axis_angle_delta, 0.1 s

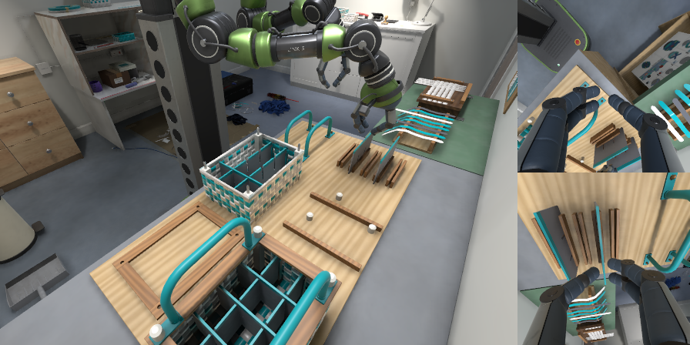R 604 35 925, -9 27 -96, -100 -1 9, 11, tips 0 -15 145, 12 14 147, -12 14 147. L 403 197 960, 0 0 -100, 75 66 0, 12, tips 0 15 145, 12 -14 147, -12 -14 146. Base. Camera 758 -616 1273, -50 59 -64, 77 63 -3

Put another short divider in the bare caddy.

right position: 0.0 0.0 -0.5; rotation: 0.52 -0.67 -0.53 0.2; gripper: 1.1; thumb: 0.0 0.0 0.0; index: 0.0 0.0 0.0; middle: 0.0 0.0 0.0
left position: 0.0 0.0 0.0; gripper: 1.2; thumb: 0.0 0.0 0.0; index: 0.0 0.0 0.0; middle: 0.0 0.0 0.0
base: 0.0 0.0 0.0
